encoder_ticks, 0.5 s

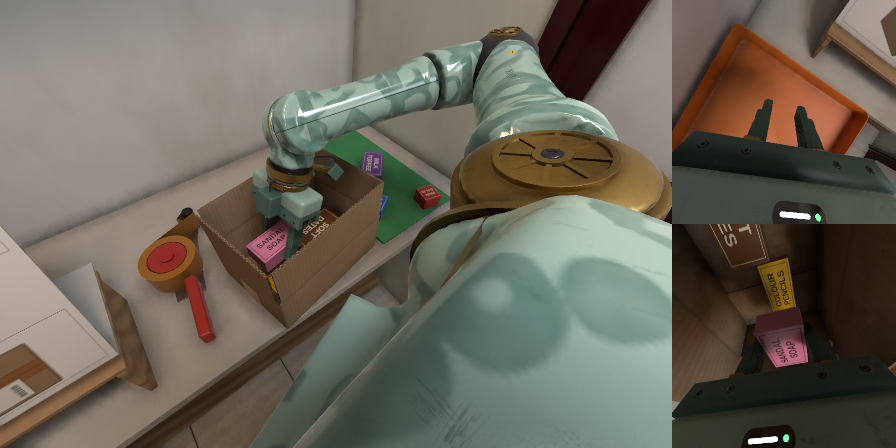R joints 80 79 -87 131 110 -77 -9, 355 -265 132, 6 33 -94, -99 17 0, 50. L joints -22 67 38 126 100 -100 -128, 390 459 184, 43 -1 -90, 0 -100 1, 32. Torso joints 336. Base. Head -57 50. Camera 108 -65 548, 34 -54 -77, -84 -54 0
2960,2950,1063,3542,3303,1175,1946,50,1794,2813,2484,3486,3183,907,590,32,336,0,0,2048,1396,2621

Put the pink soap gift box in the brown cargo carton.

2847,2904,1020,3476,3156,1296,1892,44,1794,2813,2484,3486,3183,907,590,32,336,0,0,2048,1397,2621
